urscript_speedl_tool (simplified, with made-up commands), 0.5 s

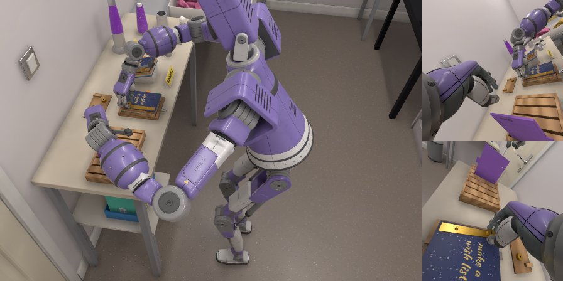R -328 1102 1125, 1 100 1, -49 1 -87, 12, tips 14 33 124, 24 61 125, 6 60 125, -10 43 56. L -365 956 875, -18 89 42, 36 46 -81, 13, tips 15 -33 124, 24 -61 125, 7 -61 125, -10 -40 66. Base. Camera 2012, 1 77 64, 100 -2 0

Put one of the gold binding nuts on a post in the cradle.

right: speedl(in_tool([0.001, 0.000, 0.001, 0.00, 0.01, 1.79]), a=5)
right: rq_move(255)
right: set_thumb([0.000, 0.000, 0.000])
right: set_index([0.000, 0.000, 0.000])
right: set_middle([0.000, 0.000, 0.000])
right: set_ring([0.000, 0.000, 0.000])
left: speedl(in_tool([0.000, 0.000, 0.000, 0.00, 0.00, 0.00]), a=5)
left: rq_move(220)
left: set_thumb([0.000, 0.000, 0.000])
left: set_index([0.000, 0.000, 0.000])
left: set_middle([0.000, 0.000, 0.000])
left: set_ring([0.000, 0.000, 0.000])
set_base([0.000, 0.000, 0.000])
